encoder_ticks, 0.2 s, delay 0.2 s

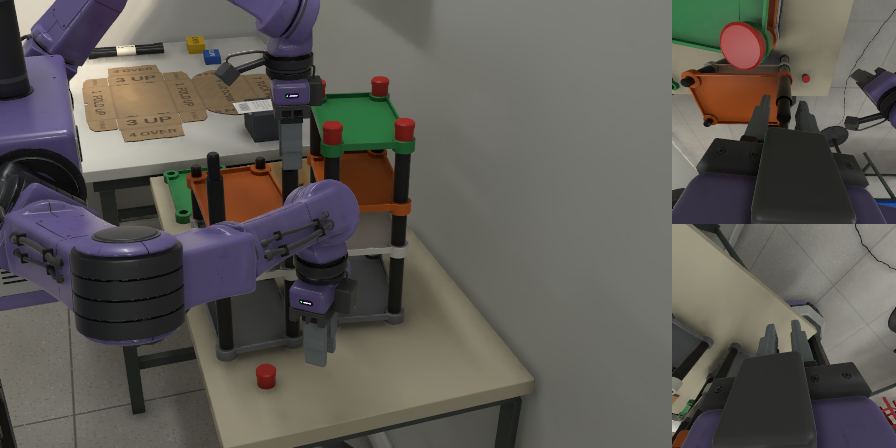R joints 141 71 32 127 71 90 -120, 401 -300 151, 0 0 -100, -64 -77 0, 22. L joints 142 -3 62 80 -3 -94 81, 424 -86 345, 0 0 -100, -19 -98 0, 38. Torso joints 707. Base. Camera 137 -1114 821, 29 83 -49, 95 -32 1
3656,2860,2416,3489,2852,3068,685,22,3668,2012,2748,2960,2008,974,2965,38,707,0,0,2048

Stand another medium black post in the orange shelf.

3655,2858,2417,3489,2854,3067,686,22,3703,2034,2749,2907,2077,872,2966,38,708,0,0,2048
